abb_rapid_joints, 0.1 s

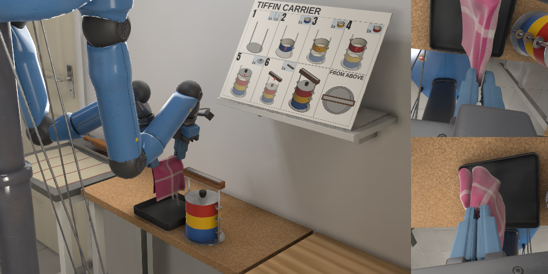R joints -10 3 116 15 -112 -160, 436 -98 197, 5 25 -97, -5 -97 -25, 5. L joints -49 3 116 3 -109 47, 328 -88 197, 8 -16 -98, -6 -99 15, 9. Torso joints 772. Base. Camera -792 -1335 876, 69 64 -34, 68 -74 0
T_ROB_R: MoveAbsJ [-10.3,2.6,115.6,14.6,-112.0,-160.0], vmax, fine, tool0;
T_ROB_R: g_MoveTo 5.0;
T_ROB_L: MoveAbsJ [-49.2,3.2,115.6,2.7,-109.0,47.4], vmax, fine, tool0;
T_ROB_L: g_MoveTo 8.7;
Set_torso [772.4];
Set_base [0.0,0.0,0.0];

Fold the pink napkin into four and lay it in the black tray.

T_ROB_R: MoveAbsJ [-17.6,3.1,116.7,13.7,-111.6,-153.1], vmax, fine, tool0;
T_ROB_R: g_MoveTo 4.2;
T_ROB_L: MoveAbsJ [-47.6,-1.8,123.0,-0.2,-111.9,44.4], vmax, fine, tool0;
T_ROB_L: g_MoveTo 4.5;
